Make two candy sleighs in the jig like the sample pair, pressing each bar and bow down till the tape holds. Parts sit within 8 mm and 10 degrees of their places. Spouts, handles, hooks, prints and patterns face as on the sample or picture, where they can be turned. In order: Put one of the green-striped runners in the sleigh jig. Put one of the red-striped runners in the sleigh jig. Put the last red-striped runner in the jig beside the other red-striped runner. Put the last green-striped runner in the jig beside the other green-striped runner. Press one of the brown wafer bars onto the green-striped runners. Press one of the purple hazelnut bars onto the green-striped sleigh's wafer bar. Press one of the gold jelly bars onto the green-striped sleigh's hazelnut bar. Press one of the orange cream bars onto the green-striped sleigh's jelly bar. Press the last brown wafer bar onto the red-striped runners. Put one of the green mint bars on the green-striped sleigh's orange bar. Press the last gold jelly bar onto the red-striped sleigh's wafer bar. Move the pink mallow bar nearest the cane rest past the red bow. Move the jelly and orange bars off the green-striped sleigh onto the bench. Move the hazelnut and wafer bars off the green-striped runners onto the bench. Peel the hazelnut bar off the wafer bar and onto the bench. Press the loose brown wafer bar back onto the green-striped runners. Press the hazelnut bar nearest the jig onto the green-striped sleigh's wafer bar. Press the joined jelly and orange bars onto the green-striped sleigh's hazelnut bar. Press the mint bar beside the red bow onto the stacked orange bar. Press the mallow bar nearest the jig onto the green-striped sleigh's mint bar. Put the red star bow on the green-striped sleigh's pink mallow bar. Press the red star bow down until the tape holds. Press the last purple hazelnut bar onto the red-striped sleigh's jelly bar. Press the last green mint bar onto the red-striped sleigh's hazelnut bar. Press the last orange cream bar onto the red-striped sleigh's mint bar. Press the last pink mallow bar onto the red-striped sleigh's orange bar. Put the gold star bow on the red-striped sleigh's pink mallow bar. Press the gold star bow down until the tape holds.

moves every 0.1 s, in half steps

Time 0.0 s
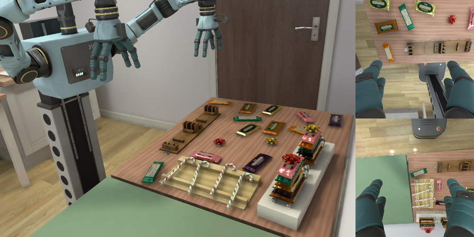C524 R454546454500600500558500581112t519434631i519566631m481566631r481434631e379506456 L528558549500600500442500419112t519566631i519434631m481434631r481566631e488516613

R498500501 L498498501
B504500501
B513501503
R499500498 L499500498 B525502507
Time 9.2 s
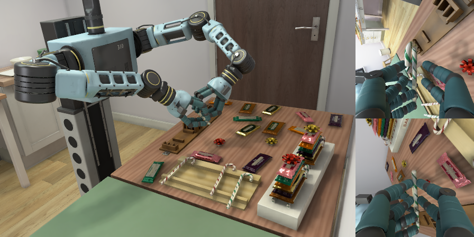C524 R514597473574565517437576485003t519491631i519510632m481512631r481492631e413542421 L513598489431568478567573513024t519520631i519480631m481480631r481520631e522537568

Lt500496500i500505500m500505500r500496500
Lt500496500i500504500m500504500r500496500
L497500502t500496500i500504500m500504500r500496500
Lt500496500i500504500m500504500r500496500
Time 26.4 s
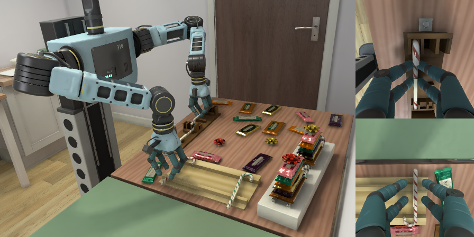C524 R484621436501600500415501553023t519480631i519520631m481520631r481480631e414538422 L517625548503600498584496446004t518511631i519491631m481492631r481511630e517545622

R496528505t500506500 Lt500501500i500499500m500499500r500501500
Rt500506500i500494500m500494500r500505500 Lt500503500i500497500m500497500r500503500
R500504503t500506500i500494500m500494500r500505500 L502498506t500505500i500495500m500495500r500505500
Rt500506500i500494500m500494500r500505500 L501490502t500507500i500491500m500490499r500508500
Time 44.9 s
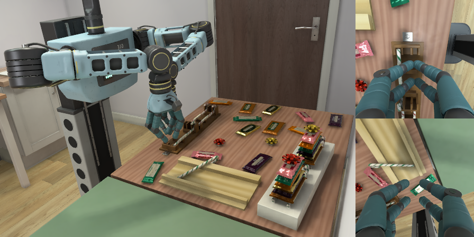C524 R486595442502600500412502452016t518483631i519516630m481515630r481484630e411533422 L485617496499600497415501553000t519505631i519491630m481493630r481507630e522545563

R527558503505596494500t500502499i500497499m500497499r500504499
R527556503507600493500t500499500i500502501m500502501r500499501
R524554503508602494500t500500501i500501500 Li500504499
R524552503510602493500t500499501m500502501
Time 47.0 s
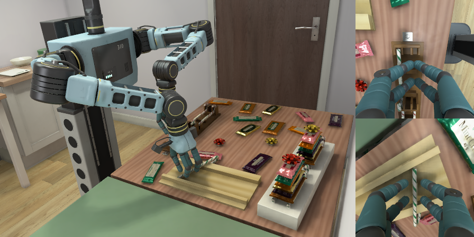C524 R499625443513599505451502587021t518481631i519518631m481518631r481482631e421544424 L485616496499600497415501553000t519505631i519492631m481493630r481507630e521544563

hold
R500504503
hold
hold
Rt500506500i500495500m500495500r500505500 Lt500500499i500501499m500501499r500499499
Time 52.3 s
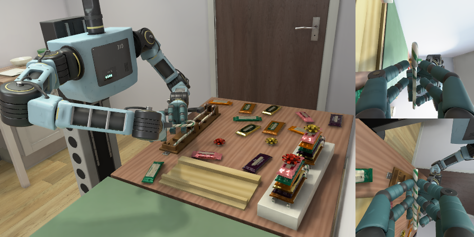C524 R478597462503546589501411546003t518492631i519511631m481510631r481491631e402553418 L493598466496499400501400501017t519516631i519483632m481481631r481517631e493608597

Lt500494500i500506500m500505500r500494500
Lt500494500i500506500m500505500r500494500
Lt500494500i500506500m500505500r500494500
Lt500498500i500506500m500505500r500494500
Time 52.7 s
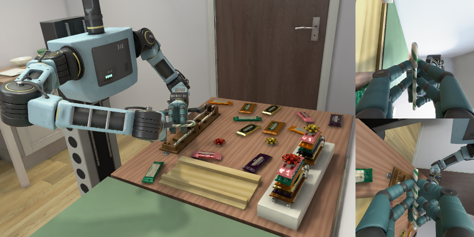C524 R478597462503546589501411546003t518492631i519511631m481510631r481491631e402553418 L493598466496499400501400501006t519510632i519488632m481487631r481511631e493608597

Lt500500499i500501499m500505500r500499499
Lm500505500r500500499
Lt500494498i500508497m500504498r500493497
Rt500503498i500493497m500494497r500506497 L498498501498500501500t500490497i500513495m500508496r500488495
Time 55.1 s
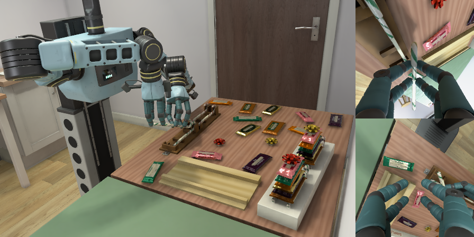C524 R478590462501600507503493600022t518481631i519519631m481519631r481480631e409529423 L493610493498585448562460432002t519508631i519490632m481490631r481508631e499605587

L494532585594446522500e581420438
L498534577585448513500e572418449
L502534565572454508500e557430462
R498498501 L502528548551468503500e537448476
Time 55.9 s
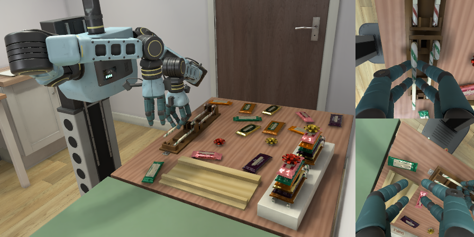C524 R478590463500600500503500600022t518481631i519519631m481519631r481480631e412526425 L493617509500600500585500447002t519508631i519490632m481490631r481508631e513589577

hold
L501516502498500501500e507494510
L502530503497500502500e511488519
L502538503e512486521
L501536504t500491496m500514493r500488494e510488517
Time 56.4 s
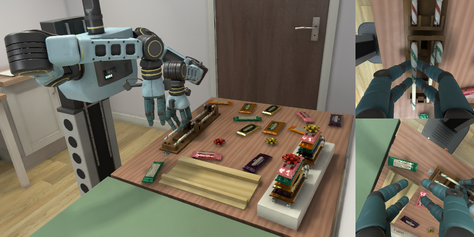C524 R478590462500600500503500600022t518481631i519519631m481519631r481480631e412526425 L493620509499600499585500447002t519508631i519490632m481490631r481508631e514588580

L500526503e508488511
L500518503e507488507
hold
L500506503
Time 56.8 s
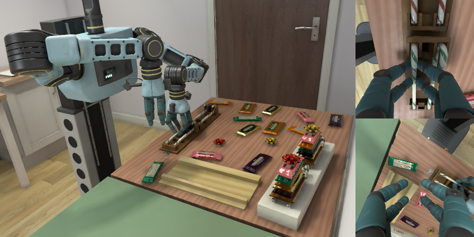C524 R478590463500600500503500600022t518481631i519519631m481519631r481480631e412526425 L494625509499600499585500447002t519508631i519490632m481490631r481508631e516586581

hold
hold
Lt500495498i500508497m500507497r500494497
Lt500501500i500501500m500501500r500501500e504494502
Lt500502500i500498500m500498500r500502500
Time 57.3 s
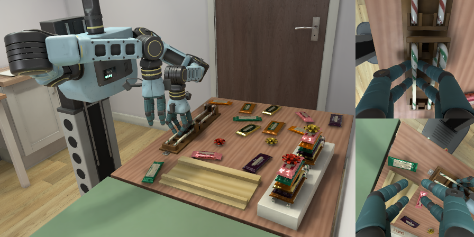C524 R478590462500600500503500600022t518481631i519519631m481519631r481480631e412526425 L494625509499600499585500447004t519509631i519489632m481489631r481509631e516585581

Lt500504500i500496500m500496500r500504500
Lt500509500i500492500m500491500r500508500
Lt500509500i500493499m500491500r500509500
Lt500509500i500496499m500495500r500506500
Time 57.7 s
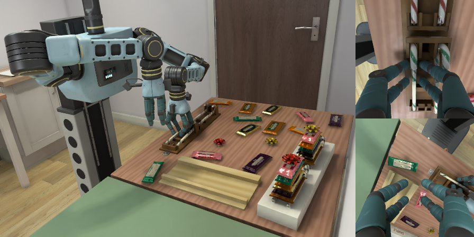C524 R478590462500600500503500600022t518481631i519519631m481519631r481480631e412526425 L494625509499600499585500447019t519517631i519482632m481481631r481517631e516585581

Li500499499m500499500r500502500
Lm500502500e504492499
hold
L500496503t499500500e508484497
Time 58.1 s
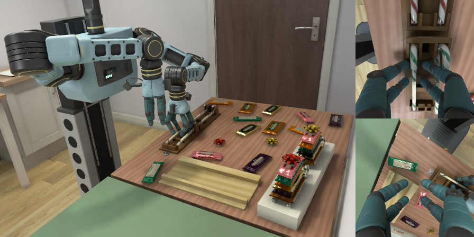C524 R478590462500600500503500600022t518481631i519519631m481519631r481480631e412526425 L494625509499600499585500447022t519521631i519482631m481482631r481518631e517584581

L500494503
L500476503t499499500e512476496
L501444502t500498500e522452489
L501418502e531428488
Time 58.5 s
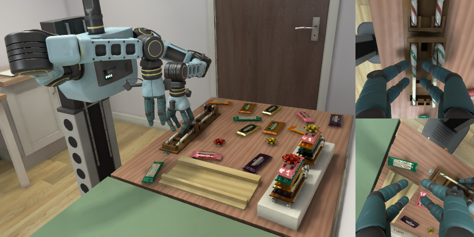C524 R478590463500600500503500600022t518481631i519519631m481519631r481480631e412526425 L494620509499600499585500447021t518519631i519482631m481482631r481518631e519580581

L498408501t501498500e532414487
L498424501501500502500e525426490
L498454501e514452492
L500480503
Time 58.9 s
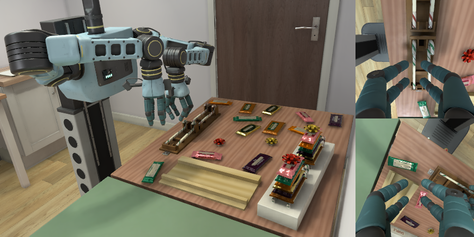C524 R478590462500600500503500600022t518481631i519519631m481519631r481480631e412526425 L494609509499600499585501447020t519518631i519482631m481483631r481518631e523568579

hold
hold
hold
B500500499
B500501492
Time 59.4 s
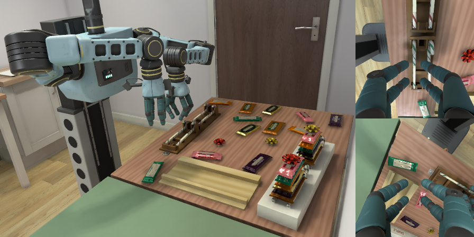C524 R478590462500600500503500600022t518481631i519519631m481519631r481480631e412526425 L494608509498600499585501447020t519518631i519482631m481483631r481518631e523567579

B499503480
B498505465
B498507451
B498509439
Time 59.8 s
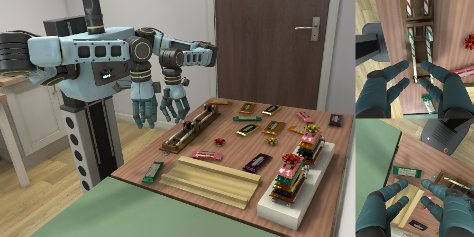C524 R468590458500600500514500599022t518481631i519519631m481519631r481480631e401526427 L490608502498600499578501437020t519518631i519482631m481483631r481518631e526567570

B497510431
B497511427
B497511425
B497511426
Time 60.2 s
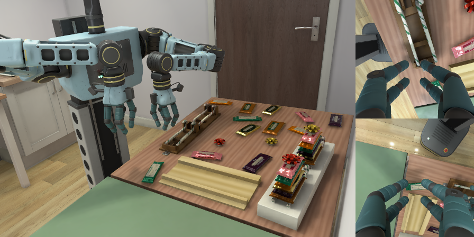C524 R450590452500600500535500594022t518481631i519519631m481519631r481480631e378526436 L480608491498600500563501422020t519518631i519482631m481483631r481518631e531567550

B497510431
B498509440
B498507450
B498506463
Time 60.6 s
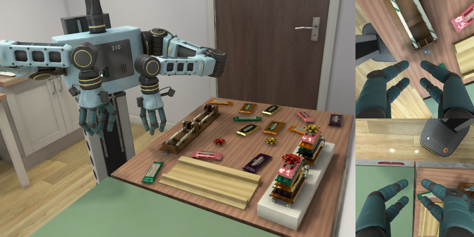C524 R434590450500600500550500586022t518481631i519519631m481519631r481480631e360526448 L471608483498600500549501413020t519518631i519482631m481483631r481518631e530567532

B499504477
hold
hold
hold
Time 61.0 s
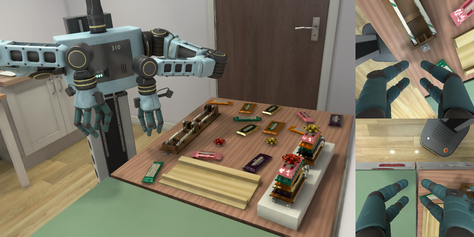C524 R432590450500600500553500585022t518481631i519519631m481519631r481480631e356526451 L470608483498600500546501411020t519518631i519482631m481483631r481518631e530567528

hold
hold
L530502511500498500500t500508500i500492500m500491500r500508500
L563506519500494500500t500520500i500480500m500480500r500520500
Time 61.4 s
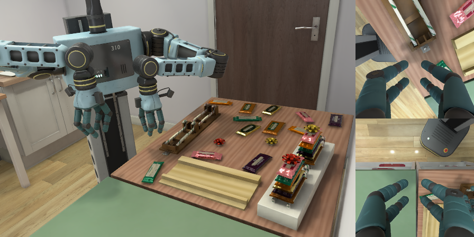C524 R432590450500600500553500585022t518481631i519519631m481519631r481480631e356526451 L472609483498600500547501412026t519521631i519479631m481479631r481521631e531567529

L601512529500490500500
L629516536500486500500
L644516540500484500500
L651518543500482497500
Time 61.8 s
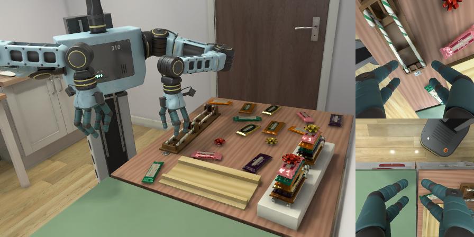C524 R432590450500600500553500585022t518481631i519519631m481519631r481480631e356526451 L490611488498600500553501415058t519537631i519463631m481464631r481537631e540566545

L651516543500482497500
L652518544500480497500
L652516541500480497500
L652518541500478497500
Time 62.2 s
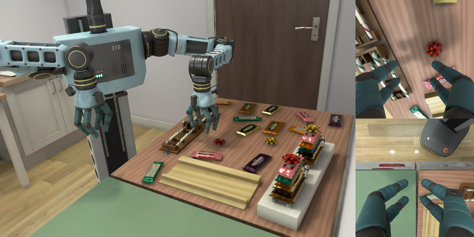C524 R432590450500600500553500585022t518481631i519519631m481519631r481480631e356526451 L515614494498600500562501421059t519537631i519462631m481463631r481537631e545562565

L652518541500478497500
L651518543500478497500
L651516543500478497500
L651516543500480497500
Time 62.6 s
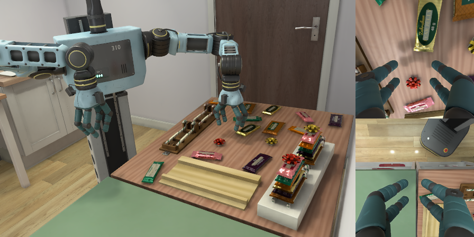C524 R432590451500600500553500585022t518481631i519519631m481519631r481480631e356526451 L544617501498600500572501431059t519538631i519462631m481463631r481537631e545559577

L651518543500480497500
L649518541500480497500
L649522541499482496500
L645524539499484496500
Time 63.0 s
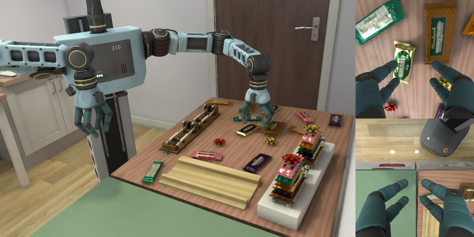C524 R432590451500600500553500585022t518481631i519519631m481519631r481480631e356526451 L570621508499600500579501439059t519538631i519462631m481463631r481537631e544558580

L622526533500486497500
L593524524500490497500
L555516515
hold
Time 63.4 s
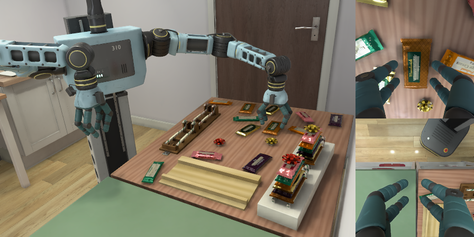C524 R433590451500600500553500585022t518481631i519519631m481519631r481480631e356526451 L585625512499600500583501444059t519538631i519462631m481463631r481537631e545560576

hold
hold
L497500500
hold
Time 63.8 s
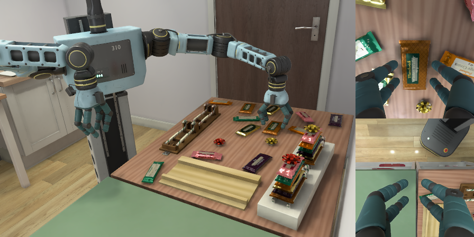C524 R432590451500600500553500585022t518481631i519519631m481519631r481480631e356526451 L586625512500600500583500444059t519538631i519462631m481463631r481537631e545560576

L497506500
L496518498e499498496
L496526498
L497524500
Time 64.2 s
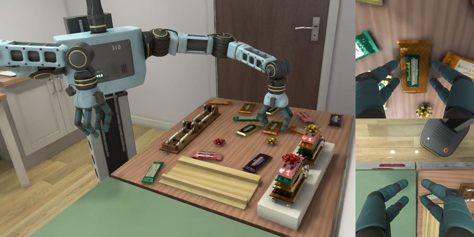C524 R432590451500600500553500585022t518481631i519519631m481519631r481480631e356526451 L586628511500600500583500444059t519538631i519462631m481463631r481537631e545560576

L497516500499500498500
hold
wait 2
L498504501
Lm500498500
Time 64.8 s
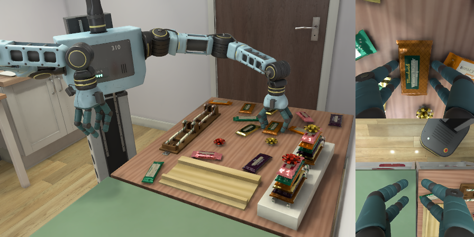C524 R432590451500600500553500585022t518481631i519519631m481519631r481480631e356526451 L585629512500600500583500444059t519538631i519463631m481463631r481538631e545560575

Lt500495500i500505500m500505500r500495500
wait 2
Lt500495500i500505500m500505500r500495500
Lt500498500i500505500m500505500r500495500
Lt499500500i500500501m500500501
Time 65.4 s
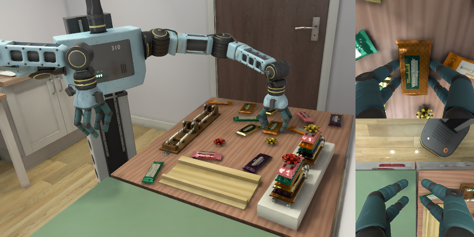C524 R432590451500600500553500585022t518481631i519519631m481519631r481480631e356526451 L585629512500600500583500444053t519534631i519465631m481465631r481534631e545560575

Lt500497500i500504500m500504500
Lt500494499i500510499m500510499r500491499
Lt500490498i500515497m500515497r500486497
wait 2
L500498500i500514498m500514498
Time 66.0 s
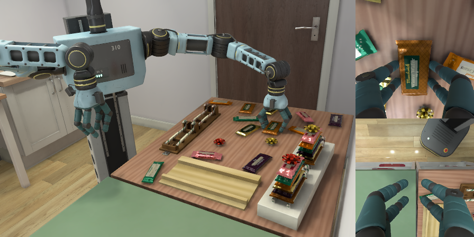C524 R432590451500600500553500585022t518481631i519519631m481519631r481480631e356526451 L585629512500600500583500444050t519532631i519466631m481466631r481532631e545560575

L497488500
L493460500500506500500r500488498
L482434498500516500500
L447422494500544500500
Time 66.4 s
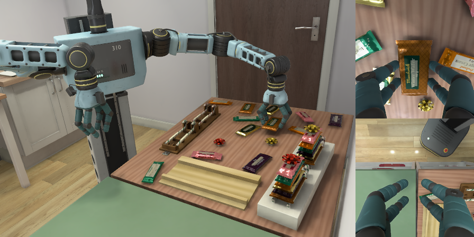C524 R433590451500600500553500585022t518481631i519519631m481519631r481480631e356526451 L584623511500600500580500440050t518532631i519466631m481466631r481532631e545559577

L410430488500572500500
L384448482502594499500
L376464481500606500500
L376476481501612502500
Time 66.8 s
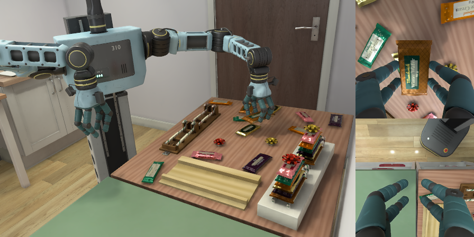C524 R432590451500600500553500585022t518481631i519519631m481519631r481480631e356526451 L566614508501600500539499408050t518532631i519466631m481466631r481532631e544556582

L380484483501614502500
L382488483501614502500
L385490484501614502500
L387490482501616502500
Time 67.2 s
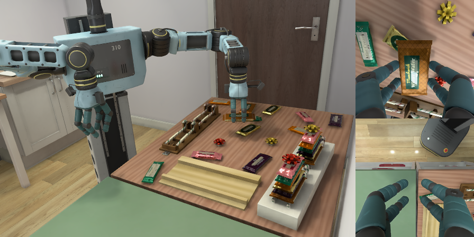C524 R432590451500600500553500585022t518481631i519519631m481519631r481480631e356526451 L547612506501600500475500403050t518532631i519466631m481466631r481532631e544555583

L388490481501616502500
L388490481501616502500
L390490483501614502500
L388490484501614502500e506508457
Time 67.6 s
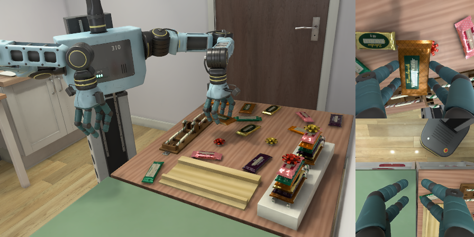C524 R432590451500600500553500585022t518481631i519519631m481519631r481480631e356526451 L529611503501600500420501440050t518532631i519466631m481466631r481532631e545557578

L385490484501614502500
L384494482500614500500
L380498480500612500500
L376508481501610502500
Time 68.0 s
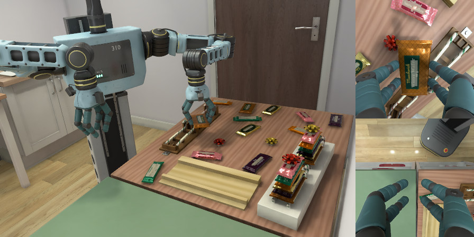C524 R432590451500600500553500585022t518481631i519519631m481519631r481480631e356526451 L510610500501600500400501501050t518532631i519466631m481466631r481532631e545560569

L374518479501606502500
L394532485501588502500
L419538489500566503500
L453530496500540503500
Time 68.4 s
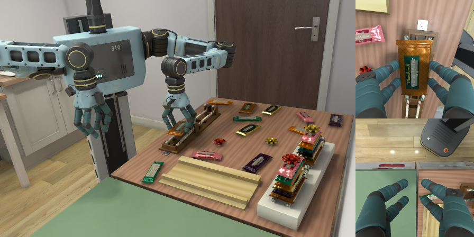C524 R432590450500600500553500585022t518481631i519519631m481519631r481480631e356526451 L494614497501600500411501546050t518532631i519466631m481466631r481532631e543565555

L477516499
hold
hold
hold
L501512504
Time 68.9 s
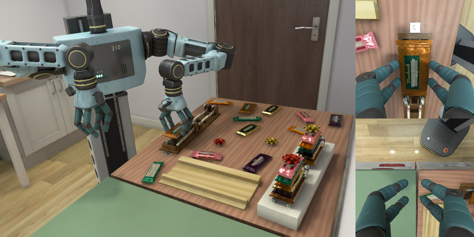C524 R432590450500600500553500585022t518481631i519519631m481519631r481480631e356526451 L491617497500600500415500553050t518532631i519466631m481466631r481532631e542566553

L501524504
L501528504
L500524503
L500518503
